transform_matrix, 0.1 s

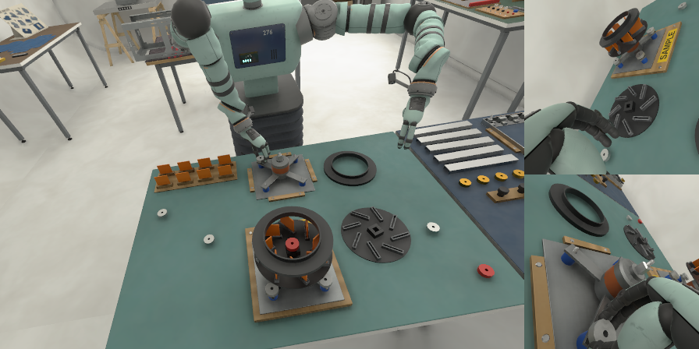R 352 -55 45, 0 1 -100, 81 59 0, 21, tips 13 21 105, 20 53 105, 5 55 105. L 530 333 172, -1 0 -100, -86 51 0, 48, tips 12 -9 104, 20 -69 105, 5 -69 106. Base. Camera 1098 -89 644, -74 3 -67, 13 99 -10
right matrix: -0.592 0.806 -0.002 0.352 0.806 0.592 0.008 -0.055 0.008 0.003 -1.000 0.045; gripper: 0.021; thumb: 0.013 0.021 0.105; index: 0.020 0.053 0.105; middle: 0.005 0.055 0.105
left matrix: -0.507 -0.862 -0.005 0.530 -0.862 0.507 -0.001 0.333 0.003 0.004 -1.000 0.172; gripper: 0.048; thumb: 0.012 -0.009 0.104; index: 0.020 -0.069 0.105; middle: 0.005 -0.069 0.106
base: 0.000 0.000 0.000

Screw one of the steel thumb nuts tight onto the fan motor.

right matrix: -0.571 0.821 0.004 0.352 0.821 0.571 0.003 -0.056 0.001 0.005 -1.000 0.045; gripper: 0.006; thumb: 0.015 0.040 0.098; index: 0.019 0.045 0.103; middle: 0.005 0.048 0.102
left matrix: -0.507 -0.862 -0.005 0.531 -0.862 0.507 -0.001 0.333 0.003 0.004 -1.000 0.172; middle: 0.005 -0.070 0.106
